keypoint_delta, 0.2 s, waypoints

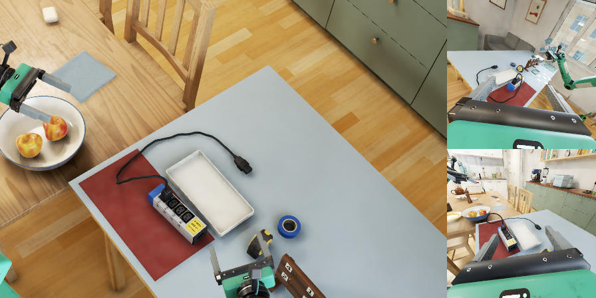R 171 1406 663, -22 23 95, 94 -20 27, 102. L -276 1355 1000, 93 21 -30, -26 -21 -94, 110. Camera 1656, 8 83 55, 99 -10 0

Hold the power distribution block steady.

R486511534524510495445530487 L544524503496533525486508448
